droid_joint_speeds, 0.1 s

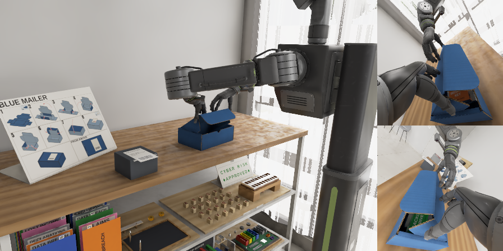R joints 71 50 -84 104 99 -39 -30, 504 -83 145, 6 20 -98, 30 93 21, 78, tips 13 -5 104, 18 84 106, 4 87 105, -11 87 102, -23 86 86. L joints 77 48 -91 102 104 -37 -34, 507 76 142, 5 -19 -98, -26 94 -20, 81, tips 12 6 104, 18 -87 105, 3 -89 105, -11 -89 102, -24 -87 86. Torso joints 740. Base. Camera -381 1107 487, 65 -70 -27, -73 -68 2

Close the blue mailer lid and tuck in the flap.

[0.21, -0.43, 0.03, -0.51, 0.15, -0.29, -0.34, 0.06, 0.000, 0.046, 0.005, 0.000, 0.000, 0.000, 0.000, 0.000, 0.000, 0.000, -0.014, -0.001, 0.000, -0.010, 0.002, 0.48, -0.31, -0.32, 0.11, -0.67, -0.42, 1.22, 0.00, 0.000, 0.000, 0.000, -0.002, -0.010, -0.004, 0.000, 0.000, 0.000, 0.000, 0.000, 0.000, 0.000, 0.000, 0.000, 0.000, 0.000, 0.000, 0.00]
